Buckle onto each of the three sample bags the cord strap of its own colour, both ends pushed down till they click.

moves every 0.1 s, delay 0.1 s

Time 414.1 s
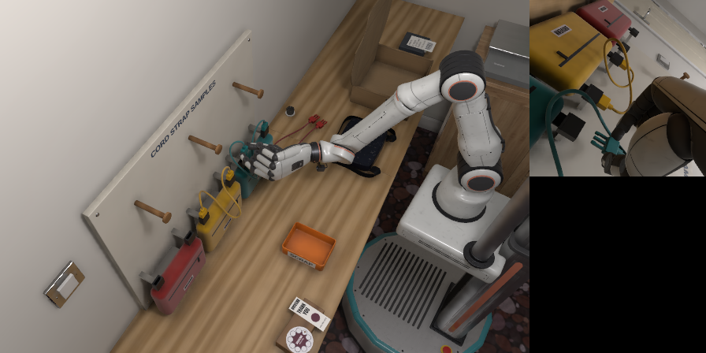C554 R490776477413502550450500413010t522545676i522588678m510564589r486561579l469560572e622686461

R497504505499496502500
R497507506499497502500
R499507504
R500507502
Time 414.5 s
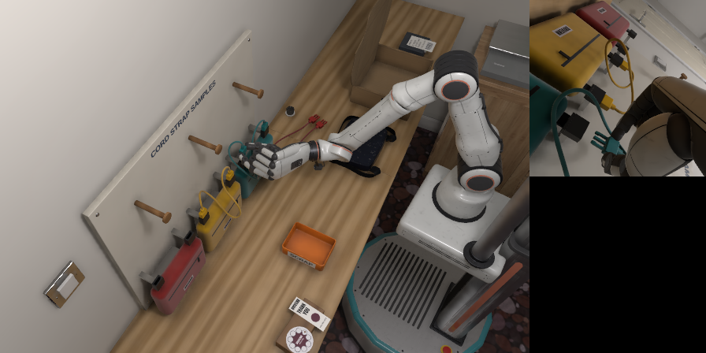C554 R488778478411501546454498411010t522545676i522588678m510564589r486561579l469560572e619688463

R501506500
R501506500
R502505500
R502504500
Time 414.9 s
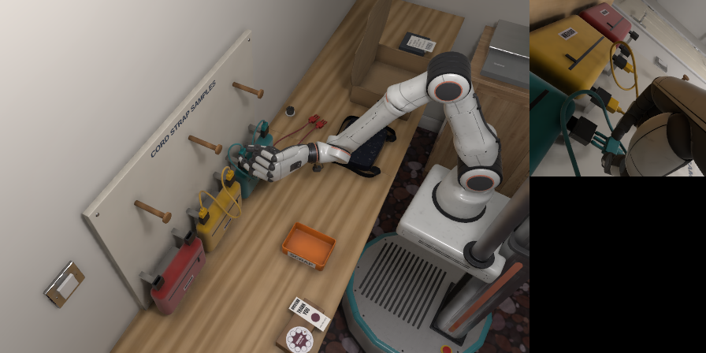C554 R488781478411501546454498411010t522545676i522588678m510564589r486561579l469560572e616690464

R501503500
R501502501
hold
hold
